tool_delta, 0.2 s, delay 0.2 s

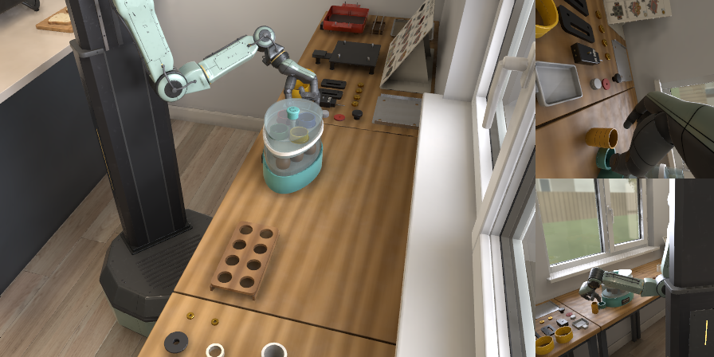R 107 866 1435, 4 81 -58, 100 0 7, 35, tips 19 18 149, 19 92 150, 8 52 89, -14 48 80. Base. Camera 957, -1 63 78, 100 1 0

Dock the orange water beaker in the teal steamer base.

R502500503500501500501t500500500i500500500m500500500r500500499 B500500500
